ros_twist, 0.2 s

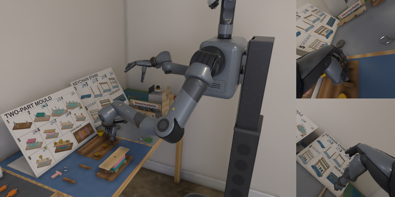R 589 -101 273, 49 13 -86, 83 22 50, 96, tips 17 -13 122, 29 106 123, 6 107 125, -18 107 121. L 530 236 9, 0 0 -100, -56 83 0, 3, tips 17 -31 107, 25 -58 109, 6 -44 65, -13 -41 58. Camera -160 1156 682, 43 -83 -36, -89 -46 1

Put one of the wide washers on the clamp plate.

right_twist: {linear: {x: 0.000, y: 0.000, z: 0.000}, angular: {x: 0.00, y: 0.00, z: 0.00}}
right_gripper: {position: 0.096}
right_thumb: {thumb_x: 0.000, thumb_y: 0.000, thumb_z: 0.000}
right_index: {index_x: 0.000, index_y: 0.000, index_z: 0.000}
right_middle: {middle_x: 0.000, middle_y: 0.000, middle_z: 0.000}
right_ring: {ring_x: 0.000, ring_y: 0.000, ring_z: 0.000}
left_twist: {linear: {x: 0.000, y: 0.000, z: 0.026}, angular: {x: 0.00, y: 0.00, z: 0.00}}
left_gripper: {position: 0.000}
left_thumb: {thumb_x: 0.000, thumb_y: 0.000, thumb_z: 0.000}
left_index: {index_x: 0.000, index_y: 0.000, index_z: 0.000}
left_middle: {middle_x: 0.000, middle_y: 0.000, middle_z: 0.000}
left_ring: {ring_x: 0.000, ring_y: 0.000, ring_z: 0.000}
